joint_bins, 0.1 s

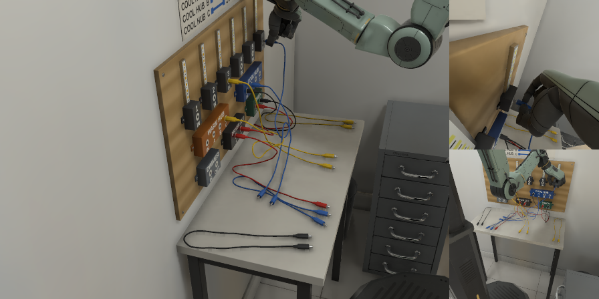R joints -8 11 104 -32 -89 77, 642 -27 287, 29 11 -95, 34 -94 0, 0, tips 24 44 128, 25 68 130, 8 54 76, -14 52 67. Torso joints 820. Base. Camera -223 1052 780, 61 -59 -53, -72 -69 -6

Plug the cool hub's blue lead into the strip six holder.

127 129 126 128 128 129 0 128 128 128 128 128 128 128 128 128 128 128 128 128 128 128 128
